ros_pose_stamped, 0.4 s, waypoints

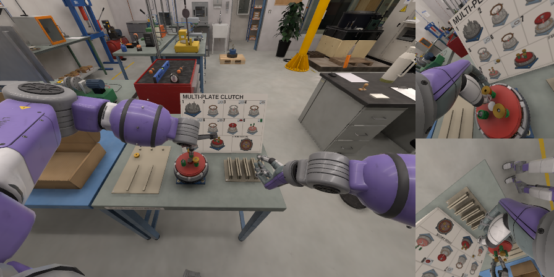R 410 -91 1021, 75 57 -32, -36 -6 -93, 14, tips 14 23 124, 24 50 125, 7 52 125, -10 43 56. L 442 184 984, -1 1 -100, -87 -50 0, 18, tips 15 -30 124, 24 -64 125, 7 -64 124, -10 -41 62. Base. Head 14 45. Camera 83 19 1437, 69 17 -70, 24 -97 0
right_pose: {position: {x: 0.4100, y: -0.0914, z: 1.0210}, orientation: {x: -0.695, y: 0.423, z: -0.211, w: 0.541}}
right_gripper: {position: 0.0135}
right_thumb: {thumb_x: 0.0135, thumb_y: 0.0227, thumb_z: 0.1238}
right_index: {index_x: 0.0242, index_y: 0.0503, index_z: 0.1253}
right_middle: {middle_x: 0.0069, middle_y: 0.0522, middle_z: 0.1253}
right_ring: {ring_x: -0.0103, ring_y: 0.0429, ring_z: 0.0558}
left_pose: {position: {x: 0.4424, y: 0.1842, z: 0.9844}, orientation: {x: -0.865, y: 0.501, z: 0.004, w: 0.001}}
left_gripper: {position: 0.0184}
left_thumb: {thumb_x: 0.0152, thumb_y: -0.0303, thumb_z: 0.1237}
left_index: {index_x: 0.0240, index_y: -0.0635, index_z: 0.1248}
left_middle: {middle_x: 0.0065, middle_y: -0.0637, middle_z: 0.1244}
left_ring: {ring_x: -0.0099, ring_y: -0.0406, ring_z: 0.0624}
base: {forward: 0.0000, left: 0.0000, turn_left: 0.000}
head: {pan: 0.240, tilt: 0.779}

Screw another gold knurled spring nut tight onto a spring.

right_pose: {position: {x: 0.4102, y: -0.0913, z: 1.0206}, orientation: {x: -0.696, y: 0.423, z: -0.213, w: 0.539}}
right_gripper: {position: 0.0143}
right_thumb: {thumb_x: 0.0134, thumb_y: 0.0229, thumb_z: 0.1239}
right_index: {index_x: 0.0242, index_y: 0.0499, index_z: 0.1265}
right_middle: {middle_x: 0.0068, middle_y: 0.0524, middle_z: 0.1252}
right_ring: {ring_x: -0.0102, ring_y: 0.0416, ring_z: 0.0565}
left_pose: {position: {x: 0.4424, y: 0.1845, z: 0.9853}, orientation: {x: -0.567, y: 0.824, z: 0.001, w: -0.003}}
left_gripper: {position: 0.0035}
left_thumb: {thumb_x: 0.0163, thumb_y: -0.0486, thumb_z: 0.1176}
left_index: {index_x: 0.0226, index_y: -0.0550, index_z: 0.1222}
left_middle: {middle_x: 0.0062, middle_y: -0.0558, middle_z: 0.1211}
left_ring: {ring_x: -0.0099, ring_y: -0.0411, ring_z: 0.0580}
base: {forward: -0.0002, left: 0.0000, turn_left: 0.000}
